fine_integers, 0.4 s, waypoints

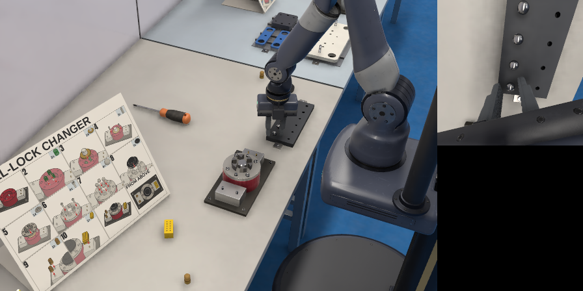R 353 -15 28, 0 0 -100, -91 -41 0, 27. Base. Camera 5 1190 1069, 30 -69 -66, -91 -40 0
35256,-1533,2833,-26366,17060,51,2700,0,0,0

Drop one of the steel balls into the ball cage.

35195,-1594,2800,-26350,17061,19,1000,-3,6,4
